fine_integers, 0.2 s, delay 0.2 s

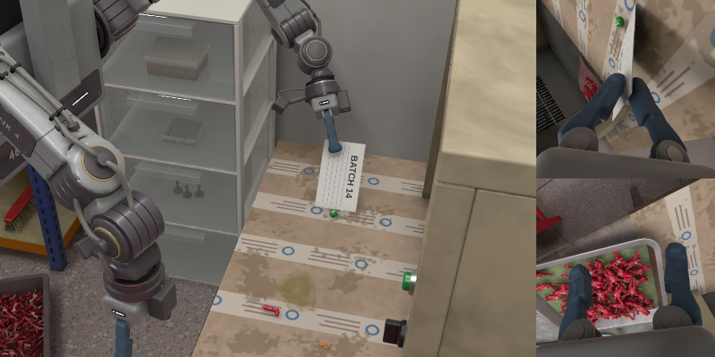R 414 -278 191, 0 0 -100, 0 100 0, 72. L 439 330 80, 50 -56 -66, -16 69 -71, 2. Base. Camera 806 -781 936, -32 71 -63, 91 42 1
41393,-27816,19104,-6,-31414,9,7200,43904,32988,7959,-4765,24896,-9896,178,0,0,0

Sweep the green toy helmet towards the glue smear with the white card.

41401,-27817,19108,-4,-31415,2,7200,45225,27387,7742,-4772,24906,-9890,0,-8,10,1
